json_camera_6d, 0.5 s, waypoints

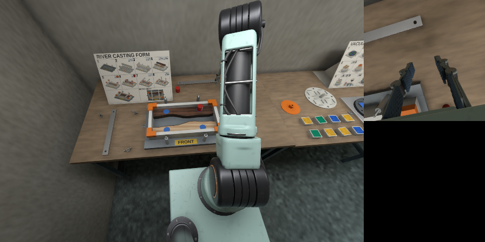R 256 -252 877, -1 42 91, 100 -7 5, 52. Base. Head -5 58. Camera 1552, 0 -53 -85
{"arm": {"position": [0.256, -0.252, 0.877], "rotation": [-0.085, -0.903, 0.422, 0.996, -0.072, 0.047], "gripper": 0.052}, "base": [0.000, 0.000, 0.000], "head": [-0.086, 1.011]}

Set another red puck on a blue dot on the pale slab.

{"arm": {"position": [0.255, -0.253, 0.877], "rotation": [-0.085, -0.900, 0.427, 0.996, -0.071, 0.047], "gripper": 0.052}, "base": [0.005, -0.016, 0.000], "head": [-0.085, 1.011]}
